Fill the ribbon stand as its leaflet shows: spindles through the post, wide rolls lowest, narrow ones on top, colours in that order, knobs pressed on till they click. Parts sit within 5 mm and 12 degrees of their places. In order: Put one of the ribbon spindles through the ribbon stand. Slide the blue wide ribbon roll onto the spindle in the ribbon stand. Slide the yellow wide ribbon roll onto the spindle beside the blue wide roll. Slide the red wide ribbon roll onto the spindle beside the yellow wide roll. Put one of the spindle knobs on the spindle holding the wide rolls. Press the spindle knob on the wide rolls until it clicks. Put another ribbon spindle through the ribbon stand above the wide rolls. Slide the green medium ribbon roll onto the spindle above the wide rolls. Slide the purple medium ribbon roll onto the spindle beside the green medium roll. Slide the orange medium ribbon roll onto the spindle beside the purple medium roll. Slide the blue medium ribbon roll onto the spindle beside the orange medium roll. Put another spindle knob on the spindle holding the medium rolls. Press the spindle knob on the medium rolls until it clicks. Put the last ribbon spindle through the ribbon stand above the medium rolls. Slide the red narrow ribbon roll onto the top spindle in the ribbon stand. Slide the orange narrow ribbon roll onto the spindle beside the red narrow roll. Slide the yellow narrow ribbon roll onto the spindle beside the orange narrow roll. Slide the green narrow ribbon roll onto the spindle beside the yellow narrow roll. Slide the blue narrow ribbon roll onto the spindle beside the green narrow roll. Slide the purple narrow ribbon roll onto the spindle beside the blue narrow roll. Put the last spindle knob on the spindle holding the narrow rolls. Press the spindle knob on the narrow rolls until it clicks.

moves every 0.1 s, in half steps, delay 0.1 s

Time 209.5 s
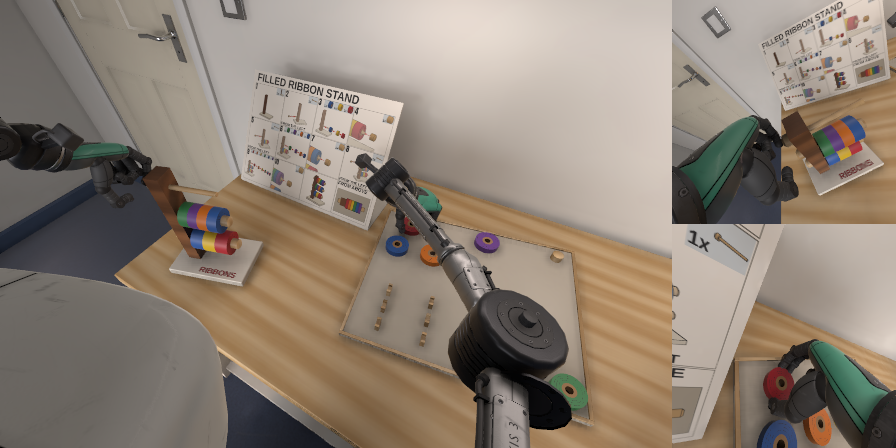C547 R542637386498600501586501552045t515517624i524576625m506577625r491540562l479540556e544586289 L405594368518598496475500403019t517476606i517429608m506456574r490460566l478461559e340571282

R490420494505500520500r500500497l500500498 L502498498
R475420489507500528500
R451440482506500534500r500501497l500501498
R435458479508500536500
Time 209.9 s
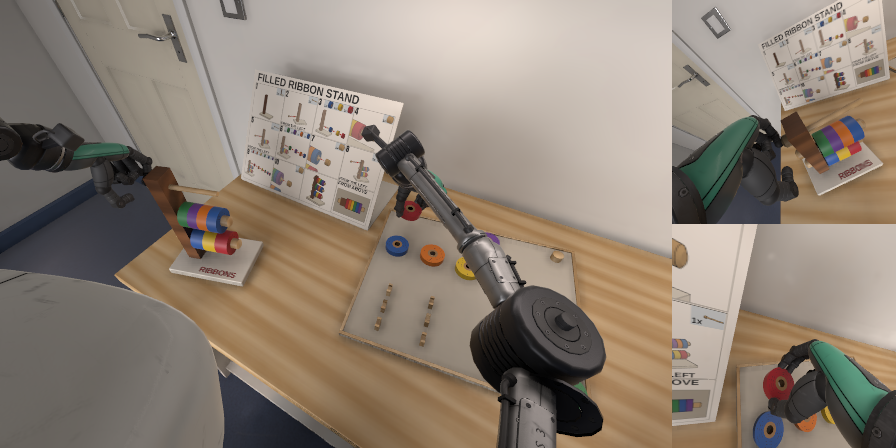C547 R538624384483599505585512552044t515517624i524576626m506576625r491540559l479540554e548582287 L406594368518598496475500403019t517476606i517429608m506456574r490460566l478461559e340570282

R427468476508500538500
R425470474508500538500r499501499l500501499 Li499500500
R425470474508500538500e519514485
R425472476508500538500e519514485
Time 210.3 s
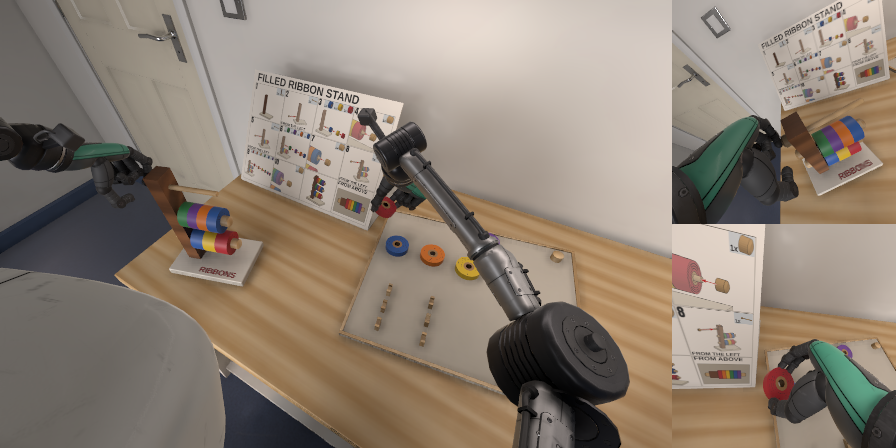C547 R521616379456589511578532554044t515517624i524576626m506576625r490541557l478541552e554585283 L406594368518598496475500403019t517476606i517429608m506456574r490460566l478461559e340570282

R425472476508500540500r500502499l500501499
R423474476508500540500
R425472476510500541500
R423472474510500539500
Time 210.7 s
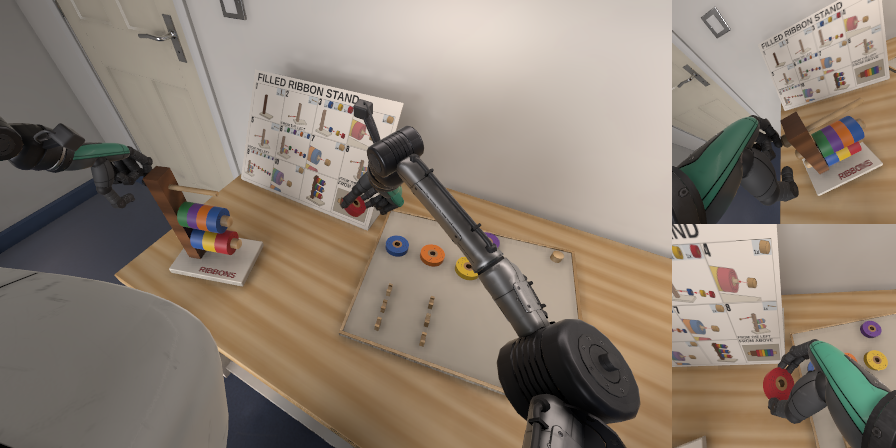C547 R505610375434573517568548556044t515517624i524576626m506576625r490543556l478542551e556590280 L406594368518598496475500403019t517476606i517429608m506456574r490460566l478461559e340571282

R423472474508500538500
R423472476508500538500 Li500501499
R423474478510498541500e499528488
R423474476510498541500
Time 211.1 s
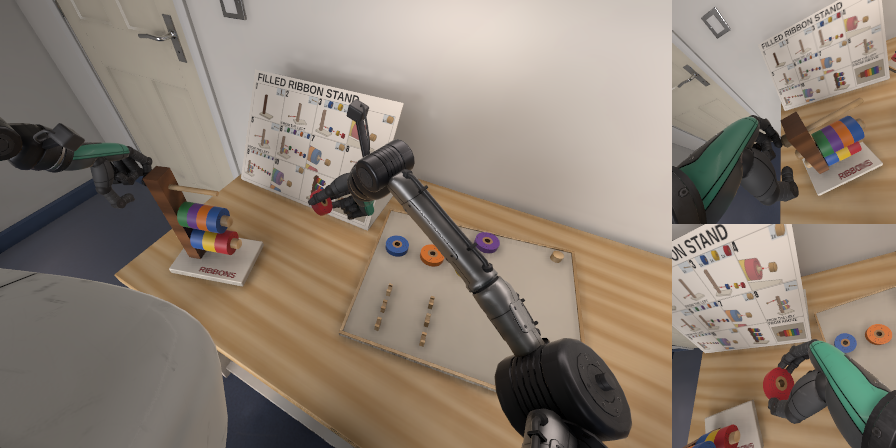C547 R488604371418552522554560559044t515517624i524576626m506576625r490543556l478542551e556596278 L406594368518598496475500403019t517476606i517430607m506456574r490460566l478461559e340571282

R423472474510500539500
R423474474508500538500
R421472476508500538500
R425474478508500536500
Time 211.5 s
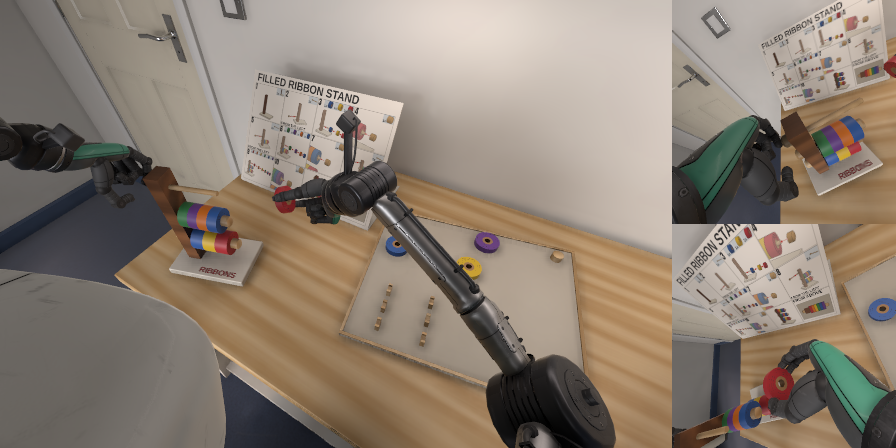C547 R472597366407528525537568563044t515517624i524576626m506576625r490543556l478542551e554603276 L406594368518598496475500403018t517476606i517430607m506456574r490460566l478461559e340570282

R429476479510500535500 Li499500501
R439480481509500530500
R447482483507498526500
R456486490505498520500e482516501
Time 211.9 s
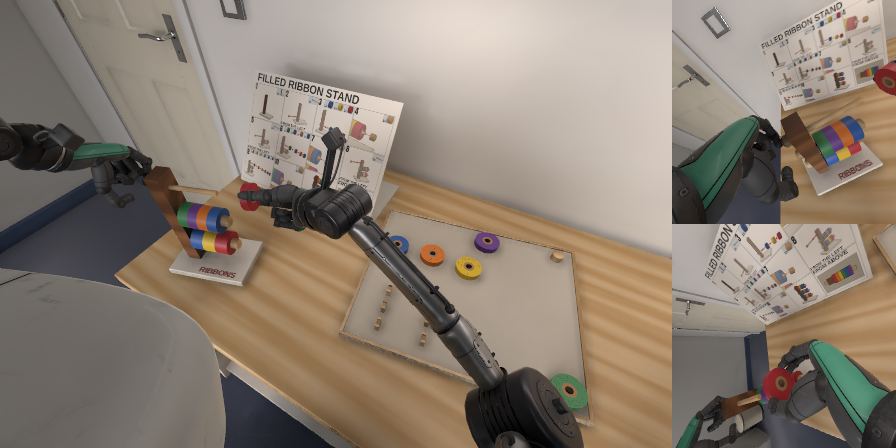C547 R461593363404508526524571567044t515517624i524576626m506576625r490543556l478542551e550608276 L406594368518598496475500403018t517476606i517430608m506456574r490460566l478461559e340570282

R464492498503500512500
R476498501 Li500499500
R488500501500500502500
hold
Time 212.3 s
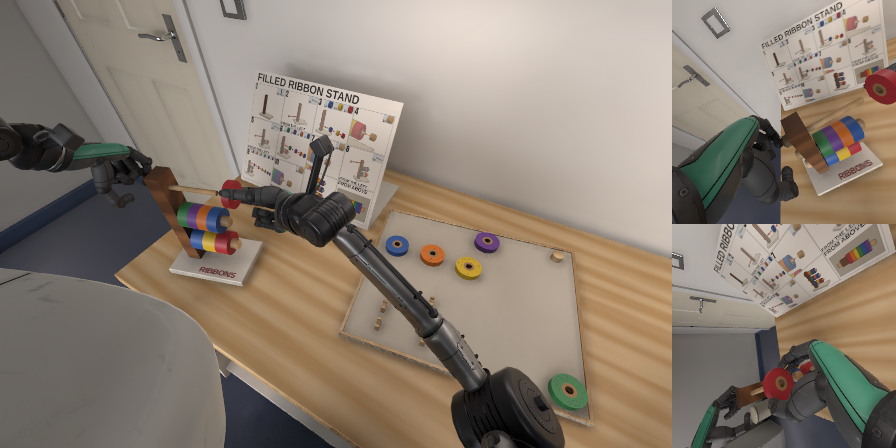C547 R454591363403501526519571568044t515517624i524576626m506576625r490543556l478542551e547611276 L406594368518598496475500403019t517476606i517429608m506456574r490460566l478461559e340570282

Li500500499
Rt500517497
hold
hold
R492502502500502500500
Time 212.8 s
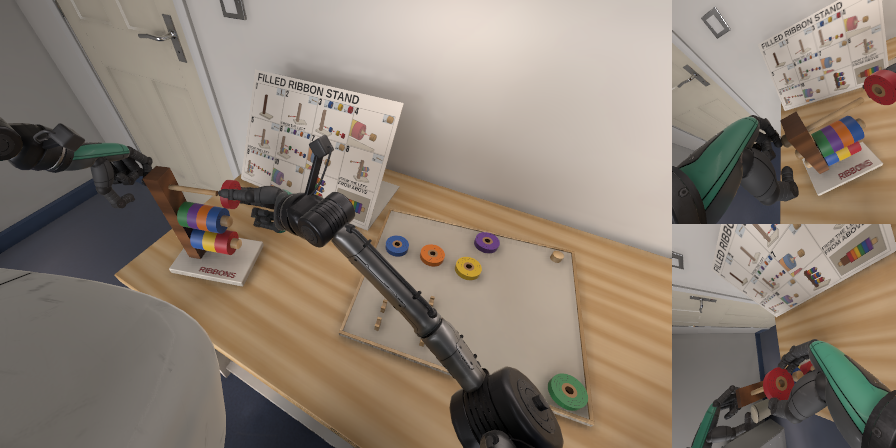C547 R454591363403500525518571568044t515517624i524576626m506576625r490543556l478542551e546611276 L406594368518598496475500403019t517476606i517429607m506456574r490460566l478461559e340570282

R484504505500504500500
R478506507500506500500
R480504507
R486502503500504502500 Li500501501
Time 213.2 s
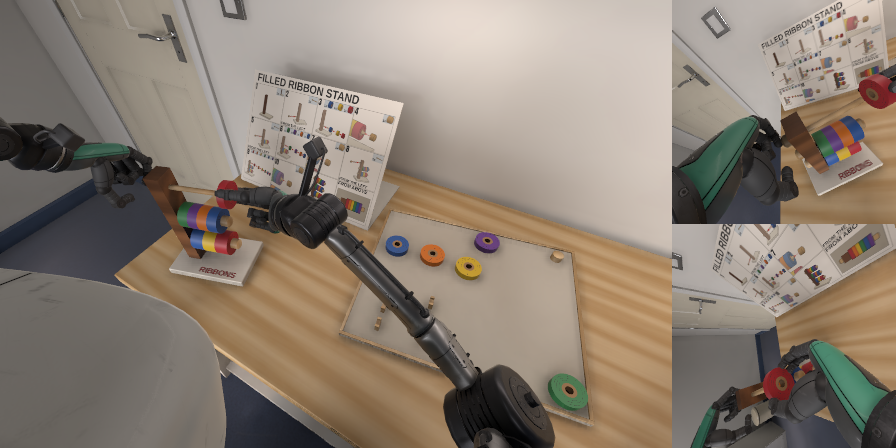C547 R451592364404500528520571568044t515517624i524576626m506576625r490543556l478542551e544611277 L406594368518598496475500403019t517476606i517429607m506456574r490460566l478461559e340570282

R490500502
R490500502
R488500503
R482498505 Li500500499
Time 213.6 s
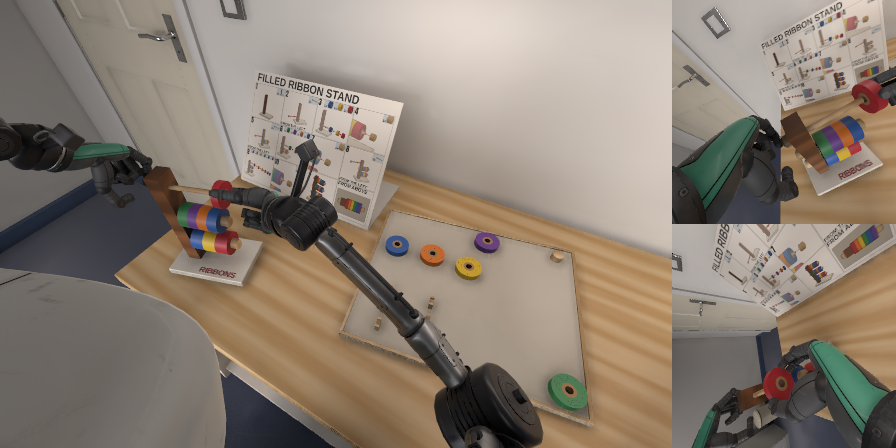C547 R448593365404500529520571567044t515517624i524576626m506576625r490543556l478542551e541612279 L406594368518598496475500403018t517476606i517430608m506456574r490460566l478461559e340570282

R476498505
R474498505
R476500505
R486498503
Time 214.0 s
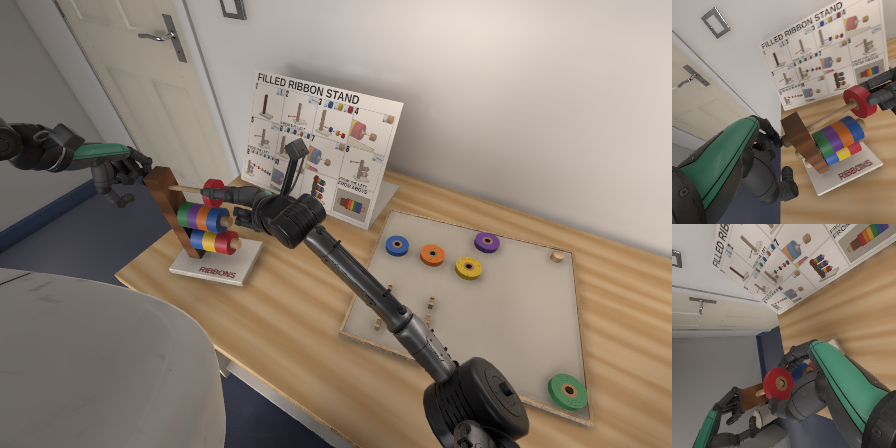C547 R444593366404500529520571567044t515517624i524576626m506576625r490543556l478542551e537612281 L406594368518598496475500403018t517476606i517430607m506456574r490460566l478461559e340570282

hold
Li500499500
hold
hold
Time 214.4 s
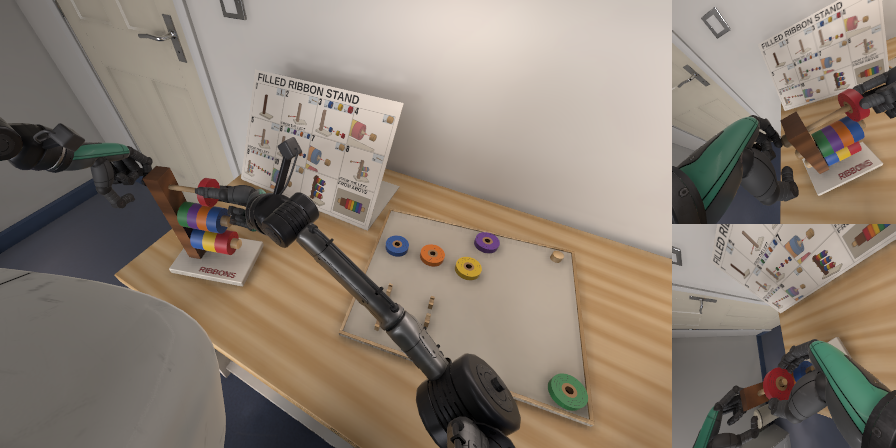C547 R442593367404500529520571567044t515517624i524576626m506576625r490543556l478542551e537612281 L406594368518598496475500403019t517476606i517429607m506456574r490460566l478461559e340570282

Rt500508499i500496499m500495499
Rt500499500i500499500m500499500 Li500500501
Ri500501500m500501500
Rt500499500i500502500m500502500
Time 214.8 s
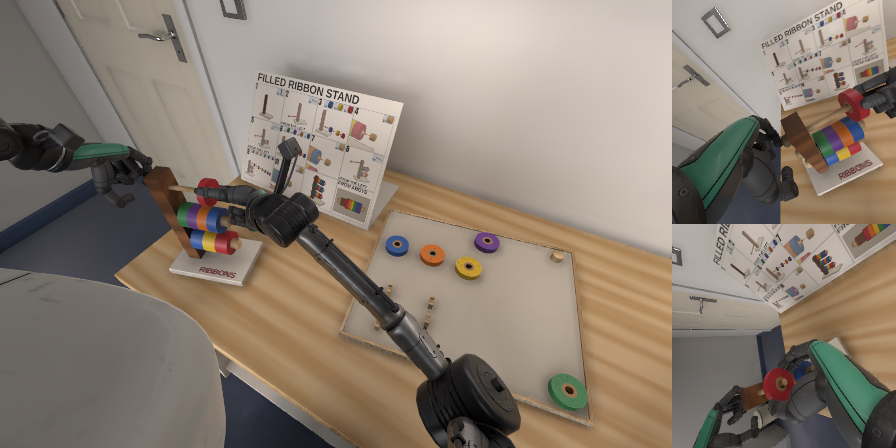C547 R442593367404500529520571567048t515514624i524576626m506577626r490543556l478542551e537612281 L406594368518598496475500403019t517476606i517429608m506456574r490460566l478461559e340570282

Rt500499500i500503500m500503500 Li500501500
Rt500498500i500503500m500503500
Rt500496500i500505500m500504500r500499504l501498502
Rl500499502
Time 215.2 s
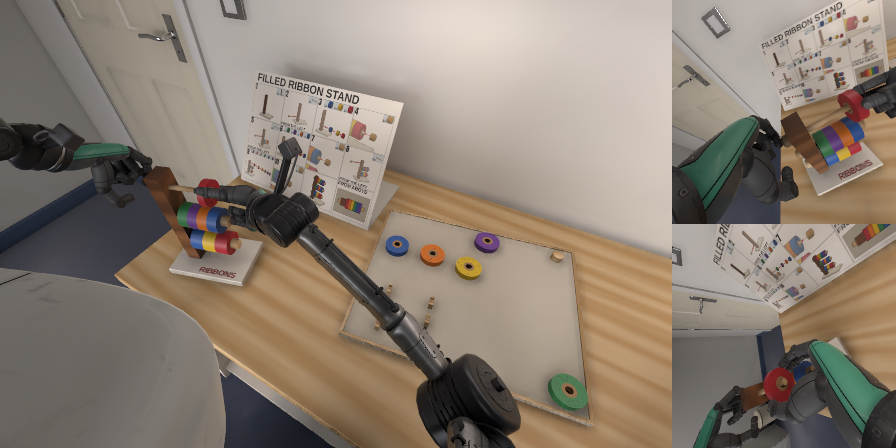C547 R442593367404500529520571567054t515512624i524580626m506581626r490543557l478542551e537612281 L406594368518598496475500403019t517477606i517430608m506456574r490460566l478461559e340570282

Rt500498500r500497504l500499504
Rr500499505l500499503
Rr500499505l501498504 Li500500499
Rr500500504
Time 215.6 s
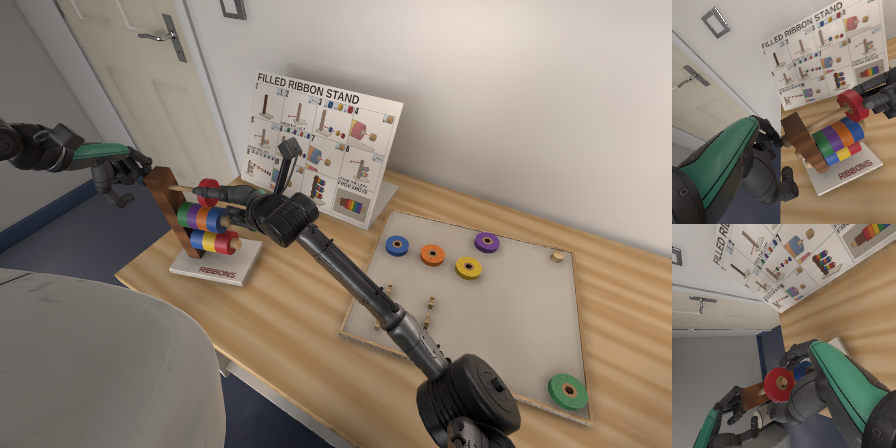C547 R442593367404500529520571567057t514510624i524583625m507583626r490540563l478540555e537612281 L406594368518598496475500403019t517477606i517430608m506456574r490460566l478461559e340570282

Rl501499503
Rr500500501l500500502
R510500496500500498500r500500501
R528500491l500500501e526494491
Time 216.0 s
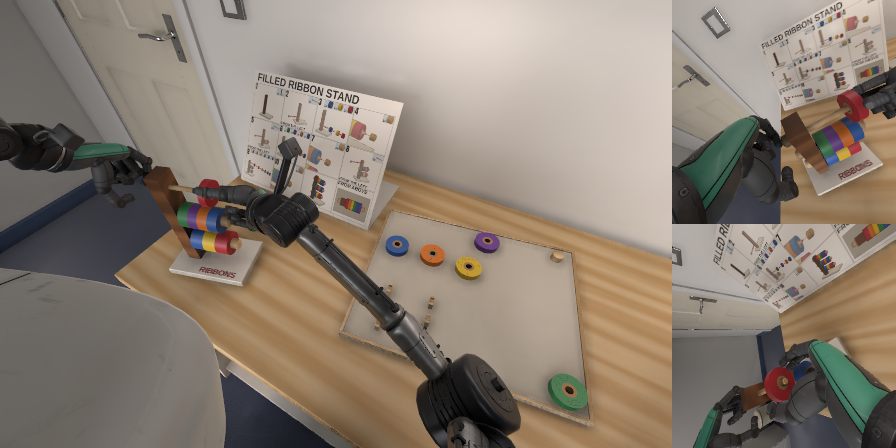C547 R443593366404500529521571567058t514510624i524583625m507583626r490540566l479539559e537612281 L406594368518598496475500403019t517476606i517430607m506456574r490460566l478461559e340570282

R557500489498500494500
R583502486499498486500
R597508487495498478500
R596516493493498470500 Li500500501
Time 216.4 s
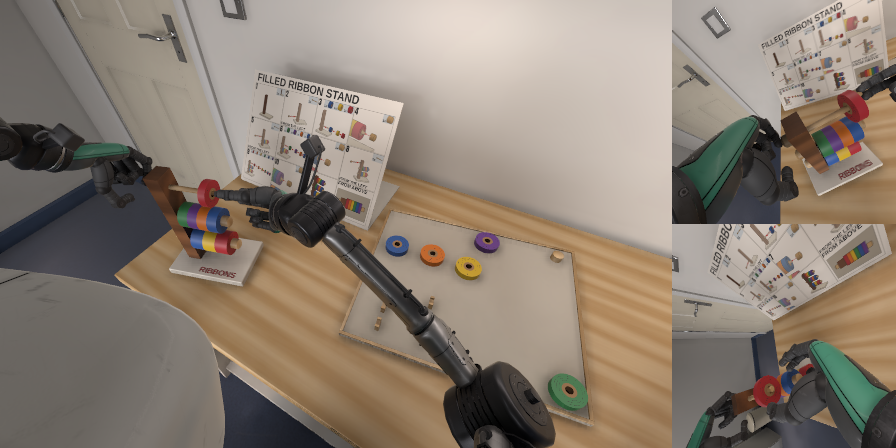C547 R455593364404506529525570567058t514510624i524583625m506583626r490540566l479539560e545610278 L406594368518598496475500403019t517476606i517430607m506456574r490460566l478461559e340570282

R592518498492498464500
R590522502492496460500
R590522502490496459500e540456494
R590522500490496459500e536456494
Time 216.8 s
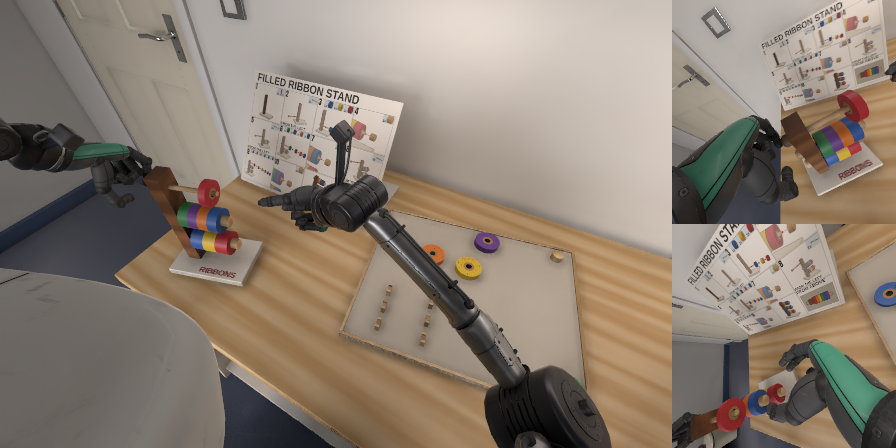C547 R476599363410534526543565563058t514510624i524583625m506583626r490540566l479539560e557602274 L406594368518598496475500403019t517476606i517429608m506456574r490460566l478461559e340570282

R590520500492498460500
R588520500492498460500
R588522500490498461500
R588520502490496461500 Li500500499
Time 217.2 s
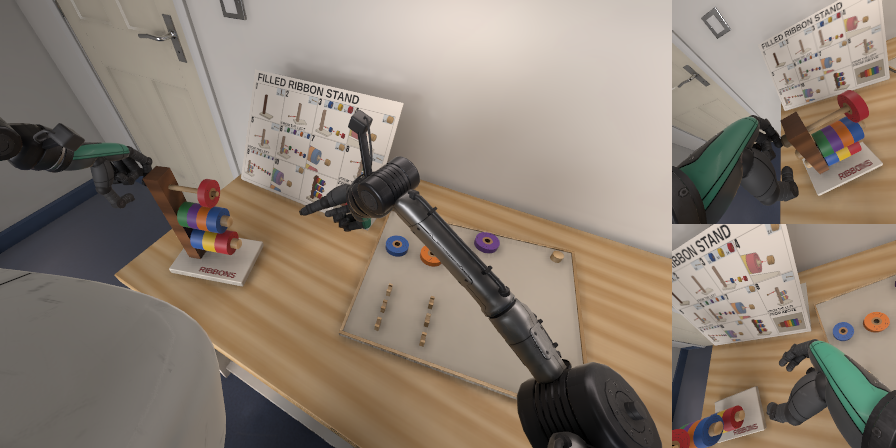C547 R495604363422559521558555560058t514510624i524583625m506583626r490540566l479539560e562595273 L406594368518598496475501403019t517476606i517429608m506456574r490460566l478461559e340570282

R588522502492496460500
R586522502492498460500
R586522500492498460500
R588522500492498460500e514472495
